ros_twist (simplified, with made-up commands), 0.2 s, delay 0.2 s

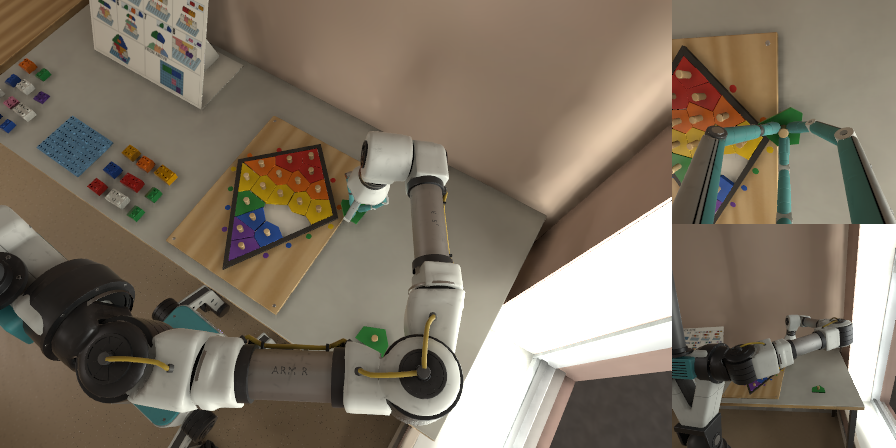R 569 -240 54, 3 20 -98, -43 -88 -19, 10, tips 0 -12 199, 9 5 199, -9 6 199. Base. Camera 207 -473 941, 31 25 -92, 60 -80 -1

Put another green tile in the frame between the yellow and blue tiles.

twist: {linear: {x: -0.110, y: 0.162, z: 0.022}, angular: {x: -0.15, y: -0.01, z: 0.00}}
gripper: {position: 0.000}
thumb: {thumb_x: 0.000, thumb_y: 0.000, thumb_z: 0.000}
index: {index_x: 0.000, index_y: 0.000, index_z: 0.000}
middle: {middle_x: 0.005, middle_y: -0.008, middle_z: 0.003}
cmd_vel: {linear: {x: 0.000, y: 0.000}, angular: {z: 0.00}}
